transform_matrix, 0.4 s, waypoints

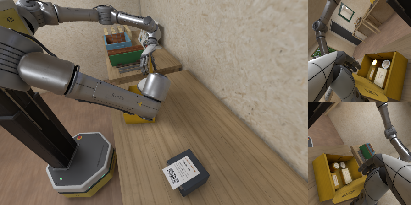R 698 -122 188, 19 37 -91, -56 80 21, 82, tips 10 1 134, 25 100 135, 6 100 135, -11 101 132. L 696 135 187, 19 -37 -91, 56 80 -21, 82, tips 11 -2 134, 25 -100 136, 6 -100 135, -11 -101 132. Base. Camera 737 -632 614, -3 74 -67, 100 -1 -6
right matrix: -0.806 -0.562 0.186 0.698 -0.474 0.801 0.365 -0.122 -0.354 0.206 -0.912 0.188; gripper: 0.082; thumb: 0.010 0.001 0.134; index: 0.025 0.100 0.135; middle: 0.006 0.100 0.135; ring: -0.011 0.101 0.132
left matrix: -0.807 0.560 0.187 0.696 0.471 0.802 -0.367 0.135 -0.355 -0.208 -0.911 0.187; gripper: 0.082; thumb: 0.011 -0.002 0.134; index: 0.025 -0.100 0.136; middle: 0.006 -0.100 0.135; ring: -0.011 -0.101 0.132
base: 0.000 0.000 0.000

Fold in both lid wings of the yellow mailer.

right matrix: -0.908 -0.340 0.244 0.685 -0.291 0.932 0.217 -0.118 -0.301 0.127 -0.945 0.186; gripper: 0.076; thumb: 0.011 0.000 0.134; index: 0.025 0.091 0.135; middle: 0.006 0.091 0.135; ring: -0.011 0.094 0.132
left matrix: -0.909 0.337 0.246 0.685 0.289 0.933 -0.214 0.132 -0.301 -0.123 -0.946 0.185; gripper: 0.073; thumb: 0.011 -0.003 0.134; index: 0.025 -0.092 0.135; middle: 0.006 -0.091 0.135; ring: -0.011 -0.094 0.132
